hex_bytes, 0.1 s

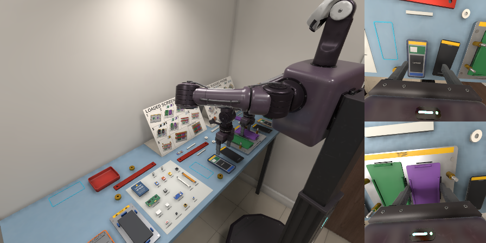R 422 737 1096, 1 100 0, 70 -1 71, 77. L 222 682 847, 0 100 0, 71 0 70, 88. Base. Camera 774, -1 51 86, 100 1 0

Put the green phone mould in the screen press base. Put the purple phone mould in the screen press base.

8008008008008008005EB7F1791805800800800327800800800
